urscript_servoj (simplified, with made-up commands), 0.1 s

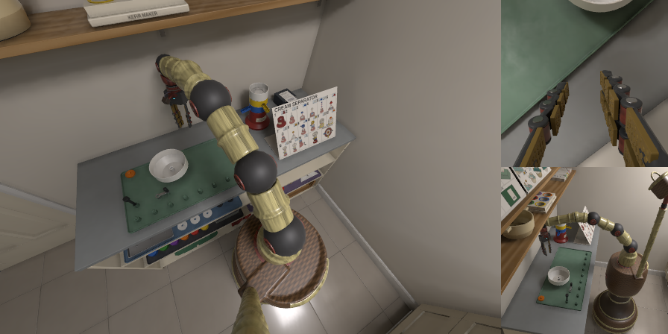R joints 5 44 12 50 7 81 46, 774 -34 173, -12 13 -98, 79 61 -1, 40. Torso joints 140. Base. Camera 33 145 817, 40 -35 -85, -66 -75 0
servoj([0.0903, 0.7606, 0.2109, 0.8741, 0.1200, 1.4181, 0.7948])
rq_move(178)
set_torso([0.140])
set_base([0.000, 0.000, 0.0000])

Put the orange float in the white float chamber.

servoj([0.0315, 0.7611, 0.2212, 0.8842, 0.1714, 1.3717, 1.0016])
